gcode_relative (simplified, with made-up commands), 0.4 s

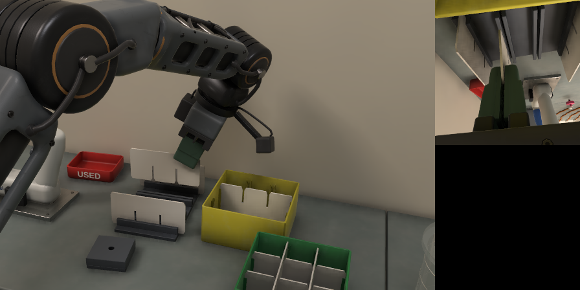R 573 118 99, -19 36 -91, -88 -47 0, 1. Base. Camera 27 -390 467, 70 57 -42, 65 -76 4

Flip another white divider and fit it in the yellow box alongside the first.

G91 G1 X-2.5 Y-17.5 Z62.4 A-19.0 B-8.9 C0.5 S0.2
